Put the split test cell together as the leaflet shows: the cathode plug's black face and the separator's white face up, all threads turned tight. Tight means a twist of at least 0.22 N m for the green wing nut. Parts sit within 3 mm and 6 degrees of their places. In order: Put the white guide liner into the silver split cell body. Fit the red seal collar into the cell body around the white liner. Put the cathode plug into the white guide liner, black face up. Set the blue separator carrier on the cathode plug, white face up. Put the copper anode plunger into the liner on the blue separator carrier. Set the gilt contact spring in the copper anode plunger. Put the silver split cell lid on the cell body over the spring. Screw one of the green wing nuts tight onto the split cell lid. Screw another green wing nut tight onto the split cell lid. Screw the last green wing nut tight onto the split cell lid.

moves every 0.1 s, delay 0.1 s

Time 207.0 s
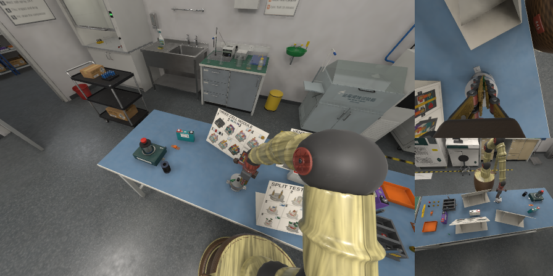C548 R558704340500600500440500420003e556549278

R502498498500499500506
hold
hold
hold
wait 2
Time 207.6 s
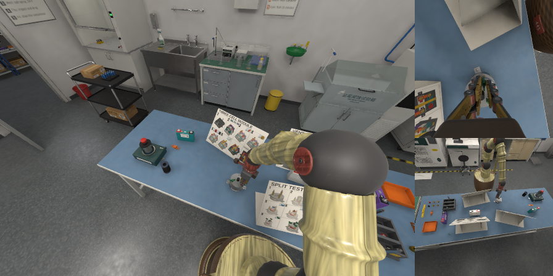C548 R558704339500600500440500420015e556549278

hold
hold
hold
hold
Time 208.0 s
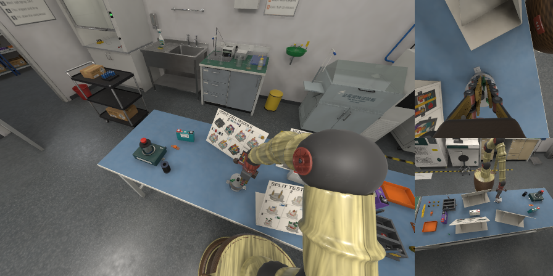C548 R558704340500600500441500420012e556549278

hold
R501495499500500500507
R500490499
R500488499500489500500
R501493498500468500500
R501497498500451500500
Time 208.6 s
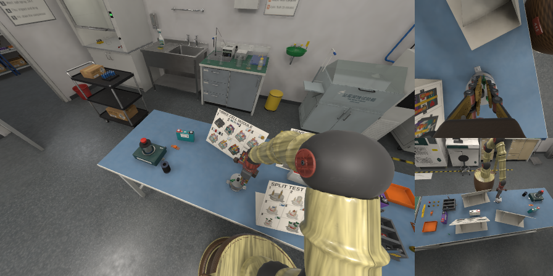C548 R558701340500600500444500417012e555548277

R501499499500445500500
R501498500500444500500
R501498499500444500500
R501498499500443500500
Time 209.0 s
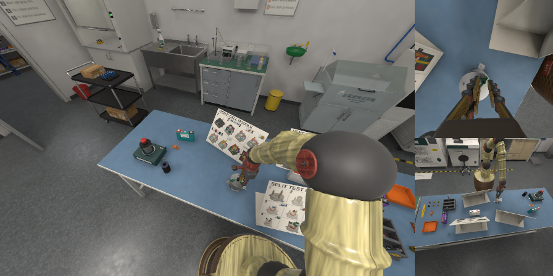C548 R558701340500600500512500401019e555548276

R500499498500444500500
R500499499500444500500
R501499499500444500500
R501498499500444500500
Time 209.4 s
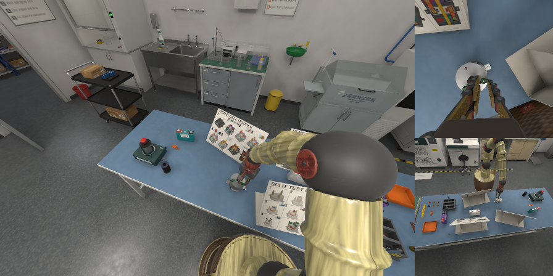C548 R558701340500600500578500438019e555548276

R501498499500444500500
R501498499500444500500
R501499499500443500500
R501501499500453499500
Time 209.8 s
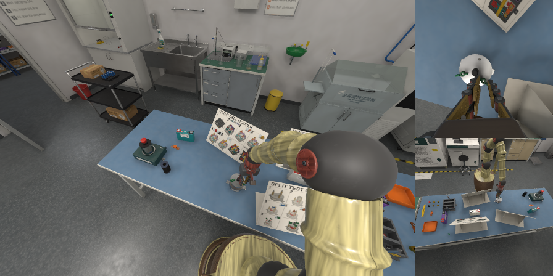C548 R558701340500600500599500510019e556548276

R500505498500470499500
R500507498500486500481
R501506498
R501503499500500500500
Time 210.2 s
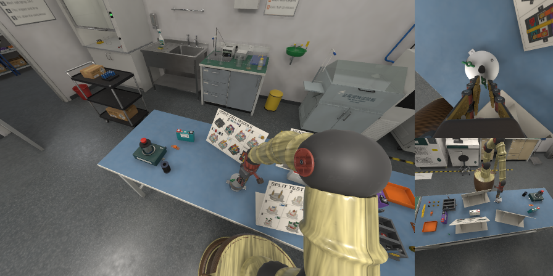C548 R558703340500600500584500555019e555549278

R501500499500503500500
R500498499501505500500
R501498499501506500500
R501499499500516500500
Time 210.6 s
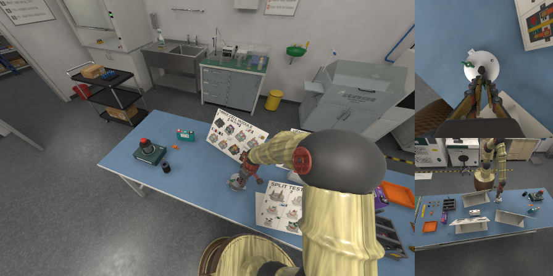C548 R558704340500600500585500553007e556549278

R501499499500534501500
R501499499500549501500
R501499499500556500500
R501499499500557500500
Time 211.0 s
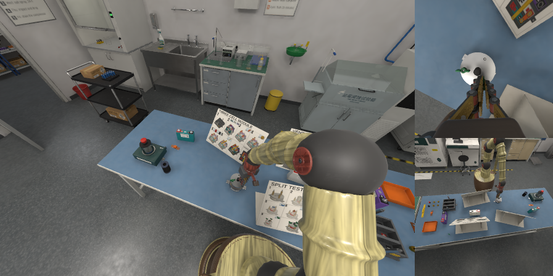C548 R558704340500600500599500515003e556549279

R501499499500556500500
R501499499500556500500
R501499499500556500500
R501499499501556500500
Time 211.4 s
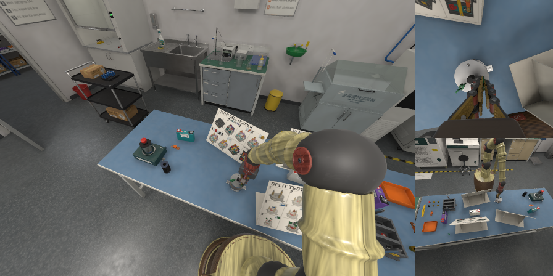C548 R558704340500600500581500441003e556550279

R502499498501556500500
R502499498501557500500
R502499498500557500500
R502499498500556500500
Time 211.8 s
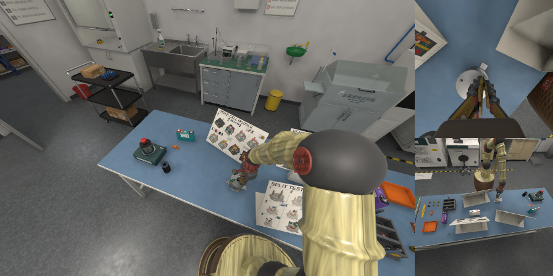C548 R558704340500600500516500401003e556549279

R502499498500556500500
R502499498501545500500
R502499498500524500500
R501498498500507500500
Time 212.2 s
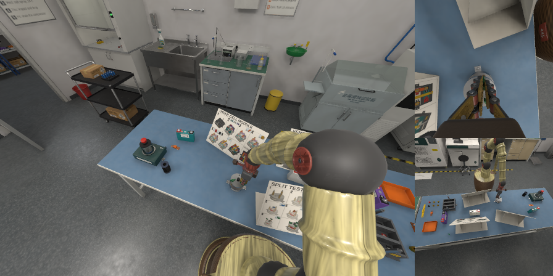C548 R558704340500600500446500416003e556549278

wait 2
R502498498500500500510
R502498498500500500506
hold
R502498498500499500500
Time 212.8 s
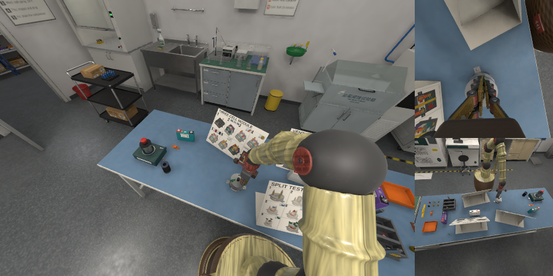C548 R558704340500600500440500420003e556549278

hold
hold
hold
hold
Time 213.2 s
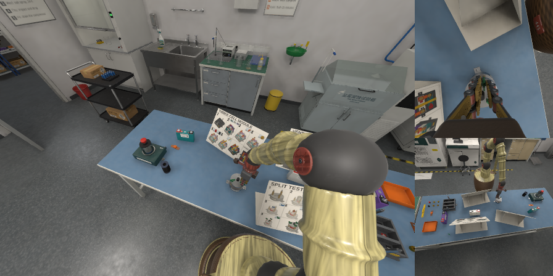C548 R558704340500600500440500420012e555550279

R500498499500500500507
R500493499
R501488499500496500500
R501489499501478500500
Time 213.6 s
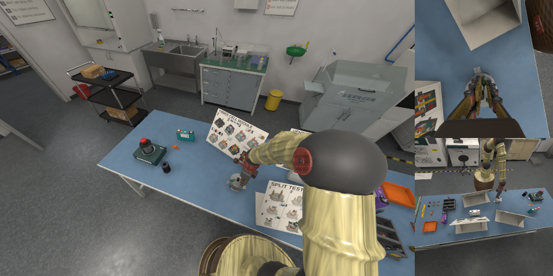C548 R558703339500600500440500420012e556549278

R501495498500458500500
R501499498500447500500
R501499499500444500500
R501498499500444500500
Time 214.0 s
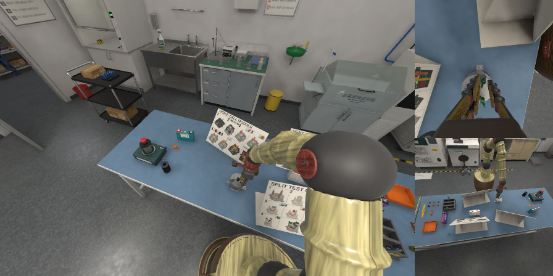C548 R558701340500600500483500401019e555548277

R500498499500444500500
R500498499500444500500
R501499499500444500500
R501499499500444499500
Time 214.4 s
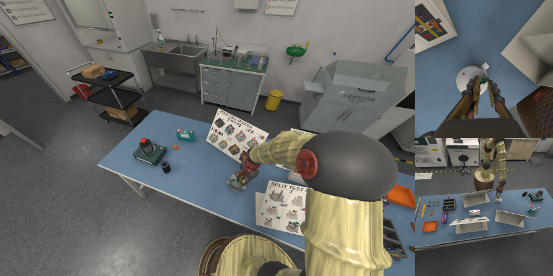C548 R558701340500600500557500418019e555548276

R501499499500444499500
R500498499500444500500
R501498499500443500500
R501498498500443500500
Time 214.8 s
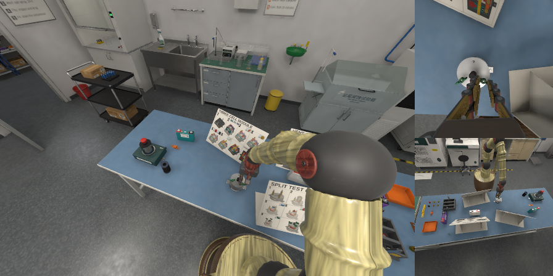C548 R558701340500600500598500481019e555548276

R501499498500447500500
R501503499500462500500
R501507499500479500481
R501507499500492500500
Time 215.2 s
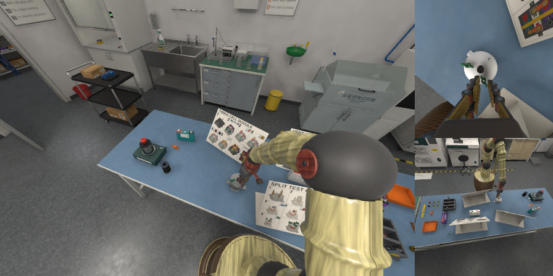C548 R558702340500600500587500549019e556548277

R500504499
R500501499500502500500
R501500498500504500500
R502499499500505500500
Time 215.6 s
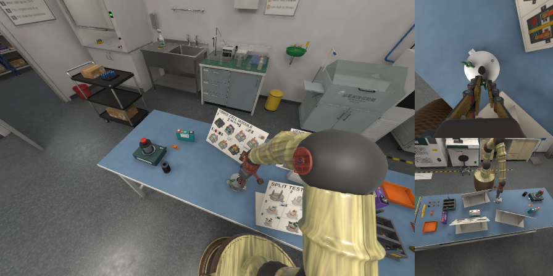C548 R558704340500600500584500554013e556549279

R501499499500508500500
R501498499500525500500
R501498499500543500500
R501498499500554500500
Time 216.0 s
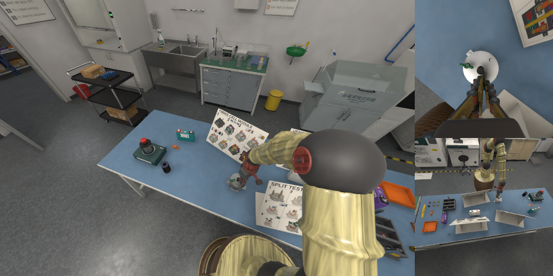C548 R558704340500600500592500540003e556550279

R501498499501556500500
R501498499501556500500
R501498499501556500500
R502498499501556500500
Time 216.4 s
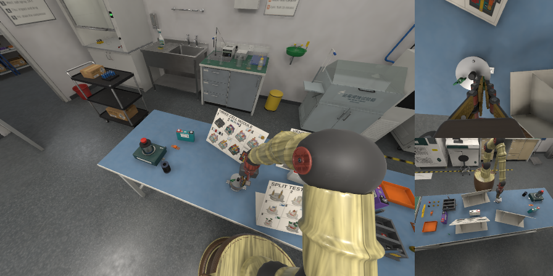C548 R558704339500600500594500466003e556550279

R502498499500557500500
R502498499500557500500
R502498499500556500500
R502498499501556500500
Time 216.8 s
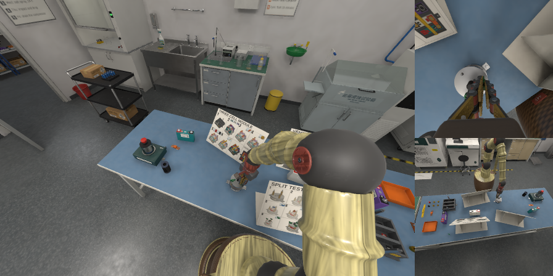C548 R558704340500600500543500410003e556550279

R502498499501556500500
R502498498500556500500
R502498498500553500500
R502498498500536500500
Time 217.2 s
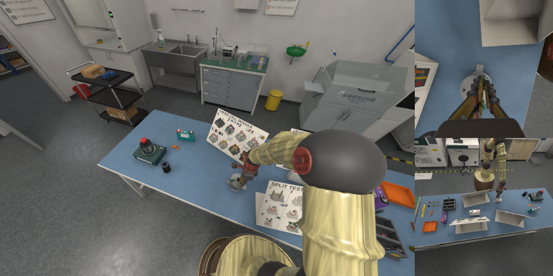C548 R558704340500600500469500405003e556550279

hold
hold
hold
R502498498500500500510
R502498498500500500506
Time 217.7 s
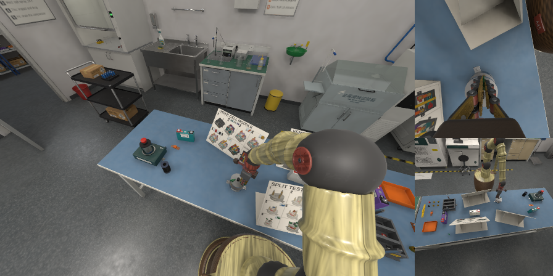C548 R558704340500600500440500420003e556550279

hold
hold
hold
hold
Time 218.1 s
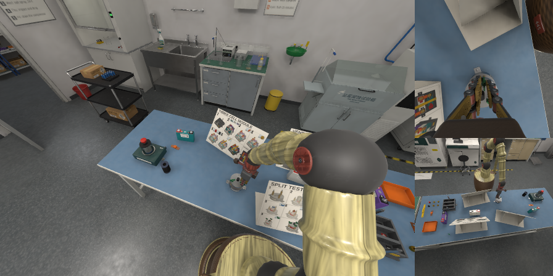C548 R558704340500600500440500420012e556550279

R500498499
hold
R501495499500500500507
R501490498
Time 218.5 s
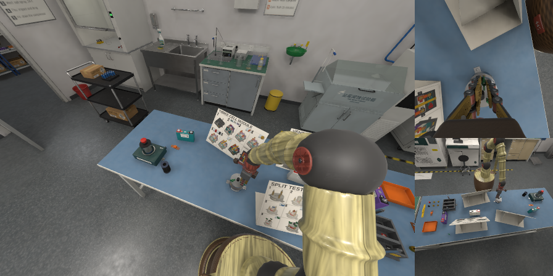C548 R558704340500600500440500420012e556549279

R501489499500488500500
R500493499500468500500
R500497499500451500500
R501498499500445500500
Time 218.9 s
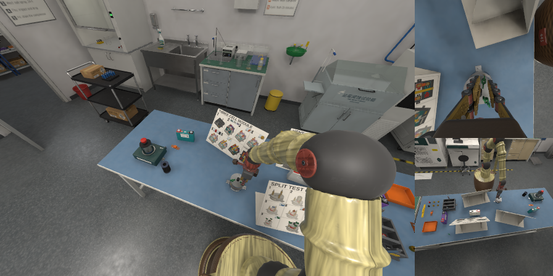C548 R558701340500600500464500407019e555548277

R501498499500444500500
R501498499500444500500
R501499499500443500500
R501499499500443500500
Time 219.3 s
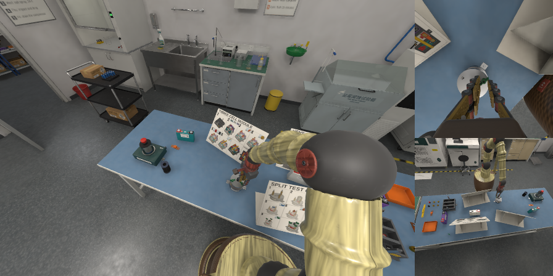C548 R558701340500600500540500408019e555548277

R501499498500444500500
R501498499500444500500
R501498499500444500500
R500498499500444500500
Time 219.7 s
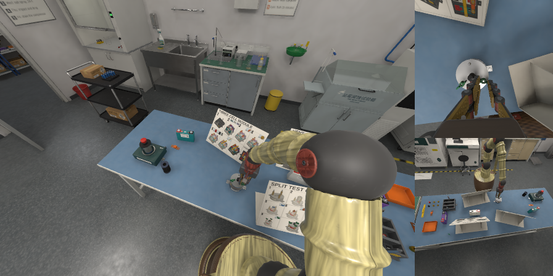C548 R558701340500600500593500463019e556548277

R500499498500444500500
R501499498500444499500
R501501499500453500500
R501505499500470500500
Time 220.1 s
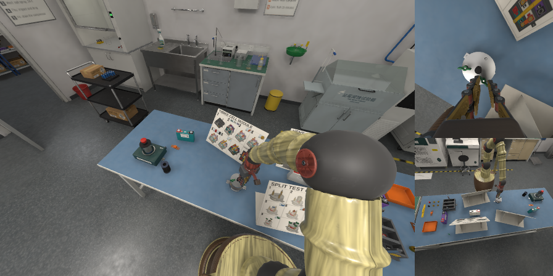C548 R558701339500600500592500538019e555548277

R501507499500486500481
R501506499
R500502499501500500500
R500500498501503500500
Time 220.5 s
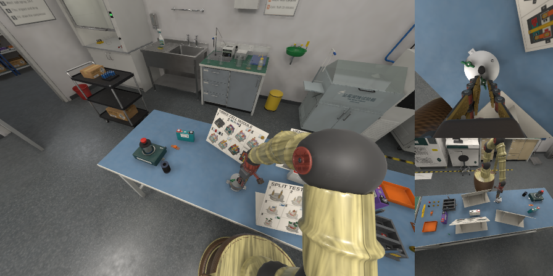C548 R558704340500600500583500555019e556549279

R500498498500505500500
R501498499500505500500
R502499499500516500500
R501499499500534500500
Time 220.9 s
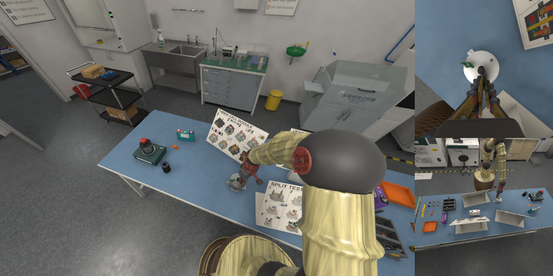C548 R558704340500600500587500550004e556550279

R501499499500549500500
R501499499500555500500
R501499499501556500500
R501499499501556500500
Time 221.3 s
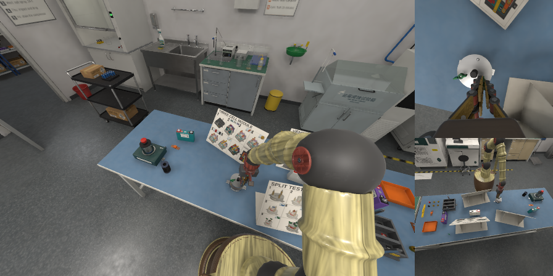C548 R558704340500600500599500486003e556550279

R501499499501556500500
R502499499501556500500
R502499499501556500500
R502499499501556500500
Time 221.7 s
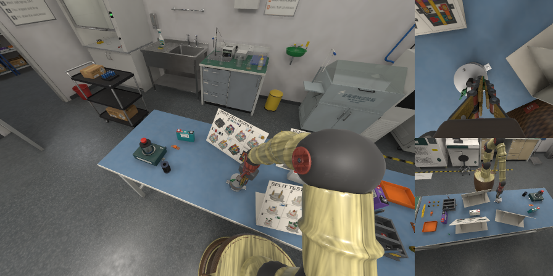C548 R558704340500600500561500421003e556550279

R502499499501556500500
R502499499501556500500
R502499498500556500500
R502498498500556500500
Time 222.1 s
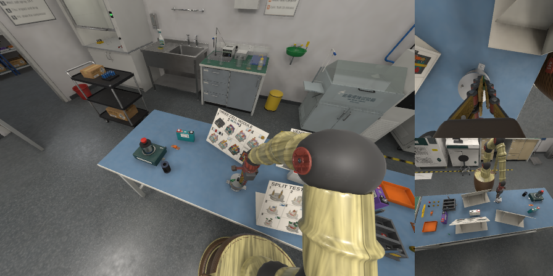C548 R558704340500600500488500401003e556550279

R502498498500556500500
R502498498500558500500
R502498498500546500500
R502498498500525500500
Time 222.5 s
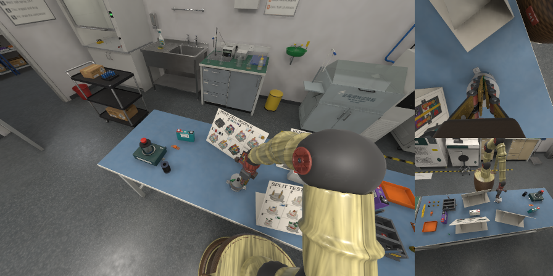C548 R558704340500600500423499436003e556550279

hold
hold
R502498498501502500510
R502498498501502500506
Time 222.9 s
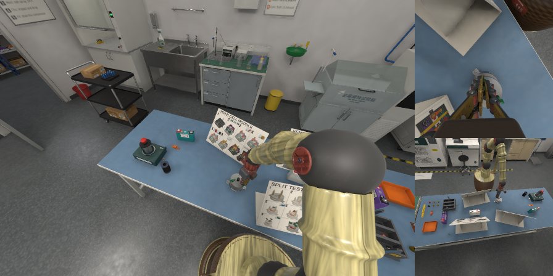C548 R558704340500600500416499445003e556550279

hold
R502499498500501500500
R501499498
hold
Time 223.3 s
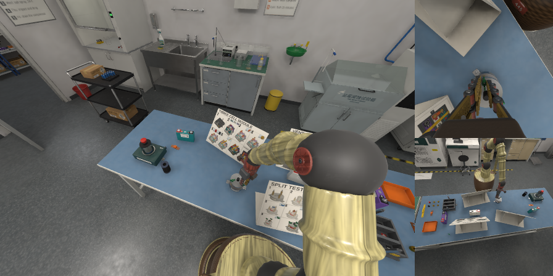C548 R558704340500600500416500446014e556550279

hold
hold
R501486500500500500516
R505473501
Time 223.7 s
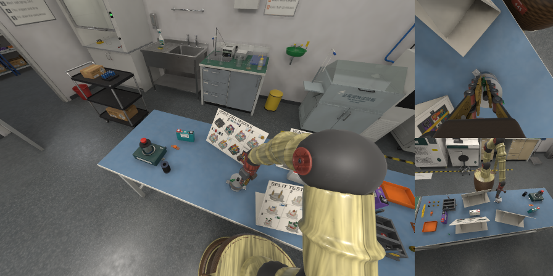C548 R558704339500600500416500446012e556550279

R516460507
R528458511
R539459518500501500500
R546465522
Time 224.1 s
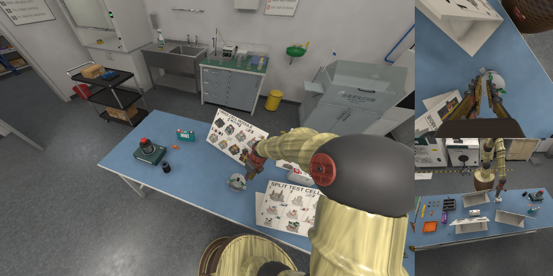C548 R565689343500600501416500446012e557545272

R550471524
R551474524
R552476524
R552477523
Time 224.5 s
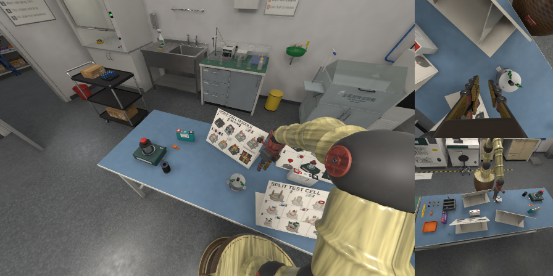C548 R584678353499600500415499447027e563544272

R552478523
R552478524500501499500
R552478524
R552477524
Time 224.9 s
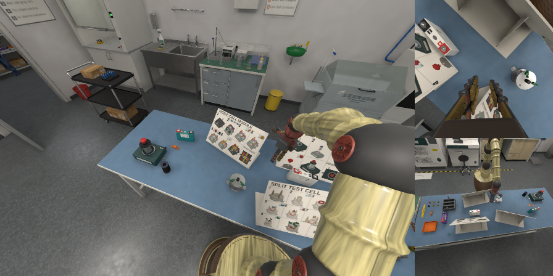C548 R605670363499600500415499448028e571546278

R552477524
R551478524
R551479524
R551479524
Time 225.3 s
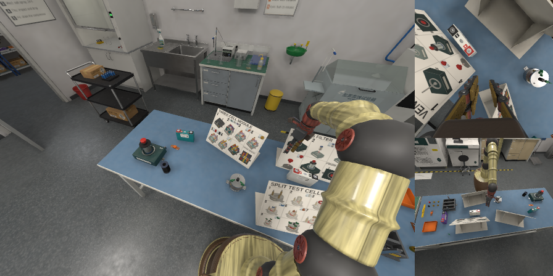C548 R625661372499600500415499448028e580550285

R550479523500501499500
R547480522
R537484517
R525488512501500499500
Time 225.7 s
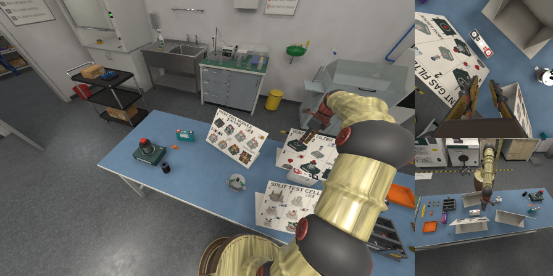C548 R645654382499600499414499448028e590558294

R512493505
hold
hold
hold
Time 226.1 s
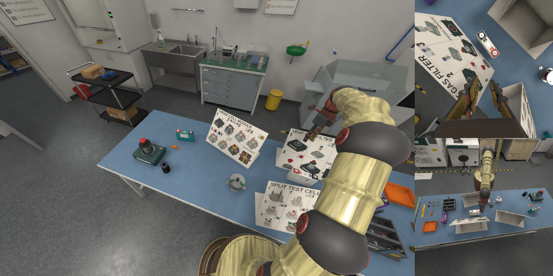C548 R650652384499600500414499448028e594562297

hold
hold
hold
R497498500
